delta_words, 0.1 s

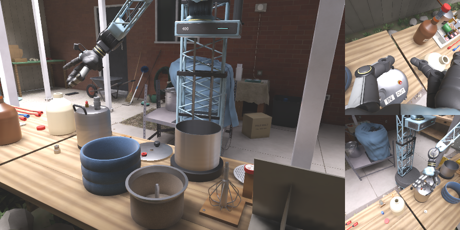R -477 167 1093, -68 70 -21, -46 -18 87, 41, tips 0 -33 176, 30 124 158, 0 32 178, -30 119 162. Camera 507, 0 29 96, 100 -1 0

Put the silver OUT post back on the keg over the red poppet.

R left 26 down 20 near 25 tipaway 6 cw 5 tipright 4 open 1t500500500i500500500m500500500r500505496
